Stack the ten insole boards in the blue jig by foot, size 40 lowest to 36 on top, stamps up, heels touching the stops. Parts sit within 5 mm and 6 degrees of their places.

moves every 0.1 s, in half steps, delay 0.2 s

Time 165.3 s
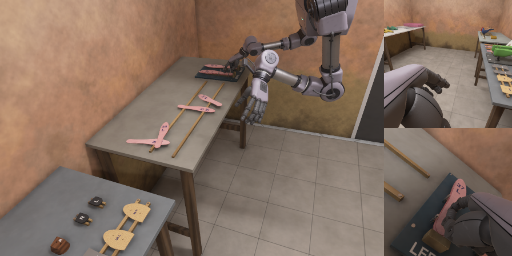C536 R554696674500600500408500540000t533578595i526610621m505540564r489538559l473536554e655637646 L534643471440579488488505599096t515512623i526395624m505394625r484394622l460398603e632645506

R509500496
R507500497
R504498498i500499501
R501492498
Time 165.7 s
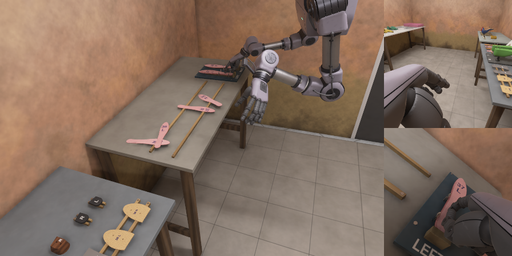C536 R555697673500600500408500540000t533578595i526610621m505540564r489538559l473536554e657636646 L534643471440579488488505599096t515512623i526395624m505394625r484394622l460398603e632645505

R501484498
R500468500
R500456500i500501500
R500458500
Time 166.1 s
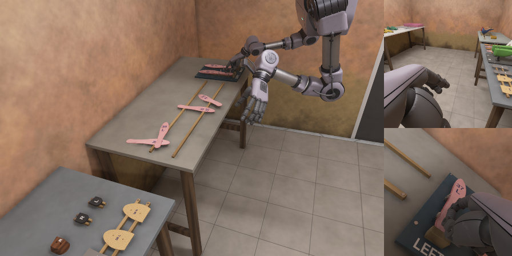C536 R556694673500600500408500540000t533578595i526610622m505540564r489538559l473536554e658635647 L534643471440579488488505599096t515512623i526395624m505394625r484394622l460398603e632645505

R500468500
R500482500
hold
hold
